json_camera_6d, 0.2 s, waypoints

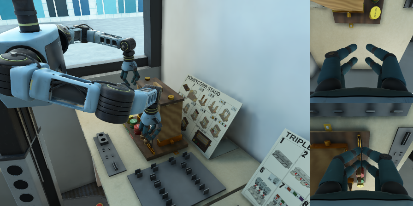R -24 146 983, -5 83 55, -89 21 -40, 0, tips 18 -6 131, 19 7 131, -19 6 131, -19 -7 130. L -143 -119 1259, 1 88 48, -89 23 -40, 19, tips 19 18 131, 19 -17 131, -19 -17 131, -19 18 131. Base. Camera 717, 0 -88 -48
{"right": {"position": [-0.024, 0.146, 0.983], "rotation": [0.452, 0.513, -0.730, -0.890, 0.209, -0.404], "gripper": 0.000, "thumb": [0.018, -0.006, 0.131], "index": [0.019, 0.007, 0.131], "middle": [-0.019, 0.006, 0.131], "ring": [-0.019, -0.007, 0.130]}, "left": {"position": [-0.143, -0.119, 1.259], "rotation": [0.461, 0.422, -0.781, -0.887, 0.225, -0.402], "gripper": 0.019, "thumb": [0.019, 0.018, 0.131], "index": [0.019, -0.017, 0.131], "middle": [-0.019, -0.017, 0.131], "ring": [-0.019, 0.018, 0.131]}, "base": [0.000, 0.000, 0.000]}

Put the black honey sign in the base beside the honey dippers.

{"right": {"position": [-0.018, 0.159, 0.994], "rotation": [0.451, 0.512, -0.731, -0.891, 0.220, -0.397], "gripper": 0.000, "thumb": [0.018, 0.009, 0.122], "index": [0.019, -0.017, 0.116], "middle": [-0.019, -0.017, 0.117], "ring": [-0.019, 0.014, 0.119]}, "left": {"position": [-0.143, -0.119, 1.259], "rotation": [0.461, 0.421, -0.781, -0.887, 0.225, -0.402], "gripper": 0.019, "thumb": [0.019, 0.017, 0.131], "index": [0.019, -0.018, 0.131], "middle": [-0.019, -0.018, 0.131], "ring": [-0.019, 0.018, 0.131]}, "base": [0.000, 0.000, 0.000]}
